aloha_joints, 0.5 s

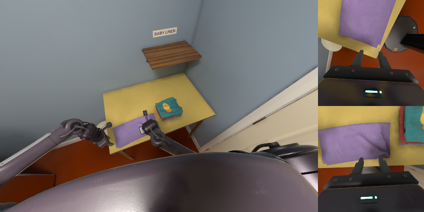R joints 0 9 -50 98 26 -72 12, 414 13 117, 37 8 -93, 22 -98 0, 45. L joints 26 60 -57 99 -62 -24 49, 375 276 96, 3 -13 -99, -88 -48 4, 45. Torso joints 919. Base. Camera 124 -11 818, 54 -10 -83, -18 -98 0
[0.446, 1.054, -0.989, 1.722, -1.075, -0.415, 0.862, 0.41, 0.004, 0.152, -0.876, 1.706, 0.462, -1.255, 0.211, 0.41, 0.919, 0.000, 0.000, 0.000]

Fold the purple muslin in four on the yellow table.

[0.448, 1.059, -0.989, 1.731, -1.077, -0.414, 0.868, 0.41, 0.006, 0.156, -0.878, 1.714, 0.461, -1.262, 0.214, 0.41, 0.898, 0.000, 0.000, 0.000]
